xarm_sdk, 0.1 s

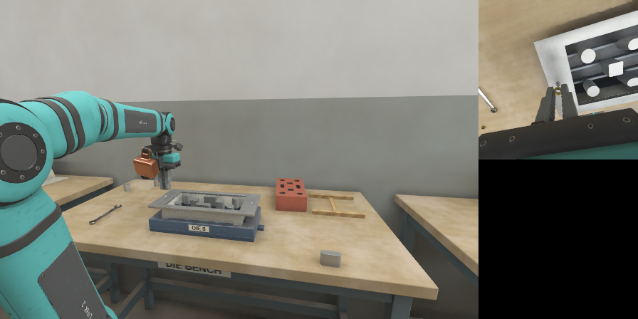R 441 84 134, 0 0 -100, 3 -100 0, 12. Camera -264 -402 408, 94 27 -21, 28 -96 -1
arm.set_servo_cartesian([441.3, 84.2, 134.3, -179.8, -0.2, 1.6])
arm.set_gripper_position(94)

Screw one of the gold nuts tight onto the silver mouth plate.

arm.set_servo_cartesian([440.1, 85.2, 134.4, -179.8, -0.2, 1.6])
arm.set_gripper_position(1)
